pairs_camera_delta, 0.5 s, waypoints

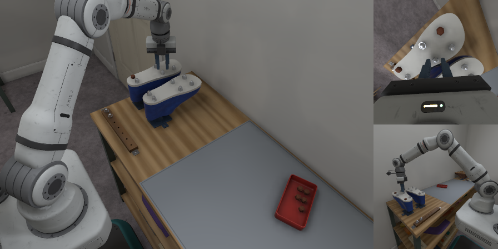R -98 -239 1094, -1 68 73, 100 -2 4, 25. Base. Camera 810, 2 -69 -73

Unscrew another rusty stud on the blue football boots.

position x=+13 y=-50 z=+41 rotation rx=-0.1 ry=-2.5 rz=-2.5 | base forward=+0 left=+0 turn_left=+0.0
